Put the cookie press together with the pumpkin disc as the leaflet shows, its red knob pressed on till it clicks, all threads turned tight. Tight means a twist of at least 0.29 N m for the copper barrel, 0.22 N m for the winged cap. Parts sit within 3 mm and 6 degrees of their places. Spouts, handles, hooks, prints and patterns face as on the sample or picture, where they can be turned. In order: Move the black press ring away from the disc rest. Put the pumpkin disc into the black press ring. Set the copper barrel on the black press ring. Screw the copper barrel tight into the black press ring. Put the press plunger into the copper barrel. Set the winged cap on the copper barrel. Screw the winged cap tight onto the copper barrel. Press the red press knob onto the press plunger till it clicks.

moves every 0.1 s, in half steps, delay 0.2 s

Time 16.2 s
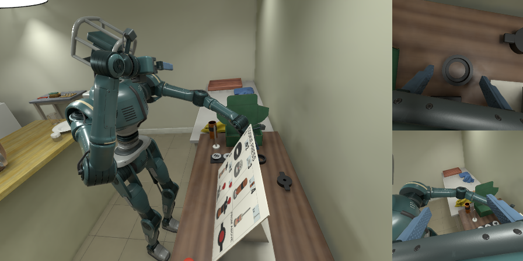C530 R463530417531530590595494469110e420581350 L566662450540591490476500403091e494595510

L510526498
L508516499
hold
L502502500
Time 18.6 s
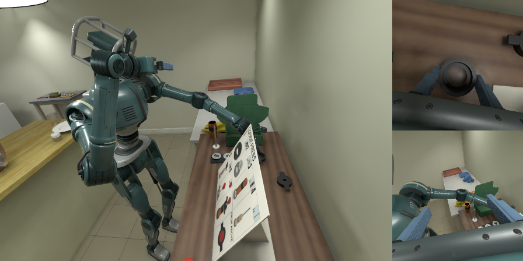C530 R463530417531530590595494469110e420581350 L568664450540591490475500403068e493596506

L409454512507534505500e509472582
L398454510507538505500e504470576
L390458507507542505500
L385460502507544505500
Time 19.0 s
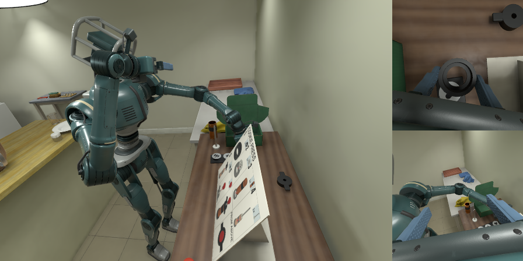C530 R463530417531530590595494469110e420581350 L553654452536592486457503410068e496591523

L379466493507546503500
L378474481505546503500
L383488464504544501500
L390502446502540500500
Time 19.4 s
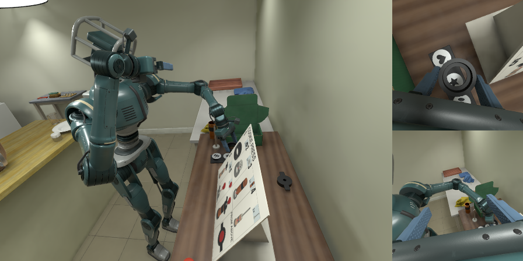C530 R463530417531530590595494469110e420581350 L530646452529594480431506428068e496587535

L401518426498536500500
L413530410496530501500e503522429
L428540400492526503500e499524417
L435546397490522504500
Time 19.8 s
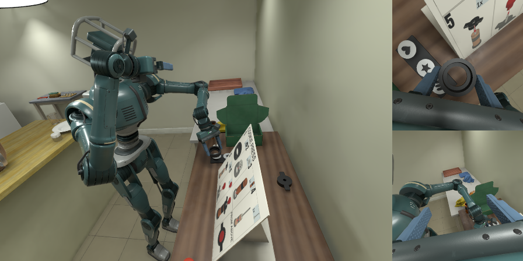C530 R463530417531530590595494469110e420581350 L507646441523594474413507451068e496589530

L445550395488518504500
L452552398488516504500
L463550419490512504500
L477548445492508501500
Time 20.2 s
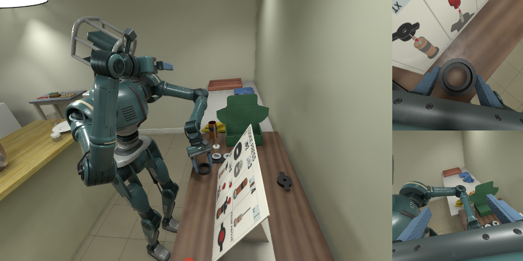C530 R463530417531530590595494469110e420581350 L493656419516593466406503466068e494595512

L490544473
L496540490
L500524500
L502508502
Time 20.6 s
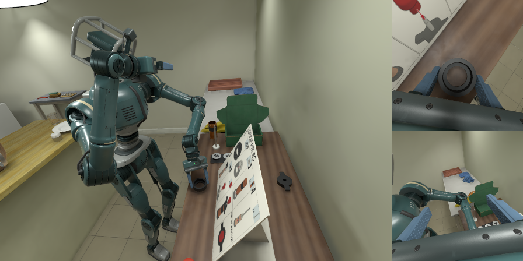C530 R463530417531530590595494469110e420581350 L487667406512591460404500472068e489604501

hold
hold
R499510506496502503460 L500500500500500500523
R498524514489504506460
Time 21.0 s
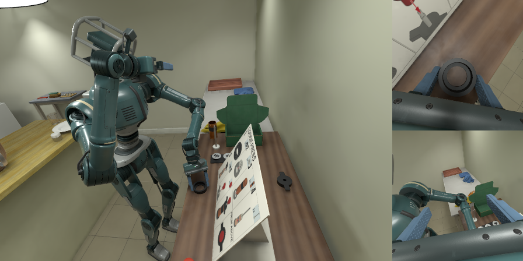C530 R463530417531530590595494469110e420581350 L487669406512591460404500472068e489604501

R494552527477508510460
R493582533468512515464 L500496500
R494610529464514518500 L499484506
R497626517464516518500 L498470514500498500500
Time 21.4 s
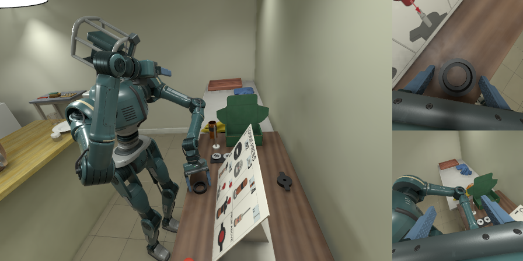C530 R462538421533542585594495466085e419580350 L487669406512591460404500472091e489604501

R499634506466516517500 L503464534502486502500
R500632500470516515500 L511462555505470505484
R504630499474516514500 L521460582505450507500
R510630500476518514500 L526458603505436507500e516484574
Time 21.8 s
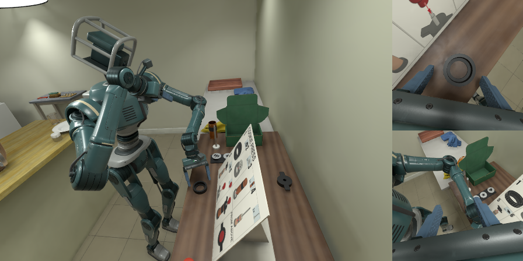C530 R461564425535566567590498456063e414583347 L487663411514591462406500465091e491602505

R517628503476518514500 L528454613503432508500e513480581
R522624509478518512500 L526450613501432508500
R531622515480520511500 L524446612499432506500
R538616522483520511500 L520442612497434507500
